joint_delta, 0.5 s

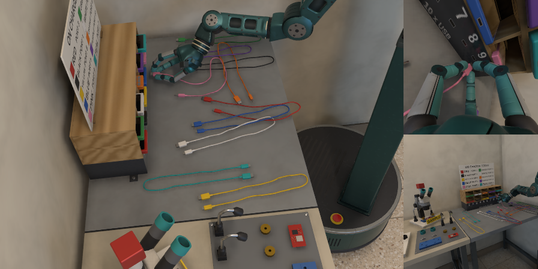R joints -17 19 70 50 -69 11, 597 280 48, 75 53 -41, 67 -59 46, 14, tips 0 -15 153, 12 7 152, -14 8 154. Torso joints 645. Base. Camera -121 1105 1058, 35 -51 -78, -86 -50 -6

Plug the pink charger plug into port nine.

R500500500500500500486t500498498i500500500m511494494 B500500500
